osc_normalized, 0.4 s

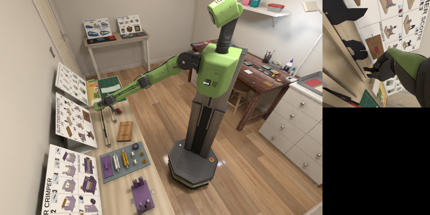R 330 -790 74, -40 -55 -74, 81 -59 0, 0, tips 16 39 124, 24 53 125, 6 51 125, -10 42 56. Base. Camera 867 105 940, -63 -36 -69, -49 87 0

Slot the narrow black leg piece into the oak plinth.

[0.045, 0.185, 0.096, -0.105, 0.144, 0.333, 0.99, 0.000, 0.000, 0.000, 0.000, 0.000, 0.000, 0.000, 0.000, 0.000, 0.000, 0.000, 0.000, 0.000, 0.000, 0.000]
